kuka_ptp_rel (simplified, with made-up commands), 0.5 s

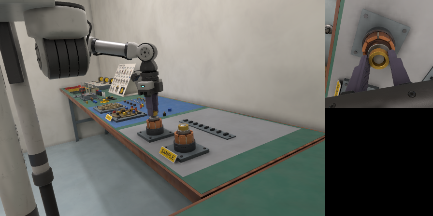R joints -99 101 95 136 86 78 -165, 527 176 101, 0 0 -100, 78 62 0, 31. Torso joints 627. Base. Camera 224 -599 305, 40 89 -23, 90 -42 -8

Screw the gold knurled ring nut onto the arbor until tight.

PTP_REL {A1 0.15, A2 -0.45, A3 0.55, A4 -0.07, A5 0.57, A6 0.00, A7 12.39}
GRIP(0.0)
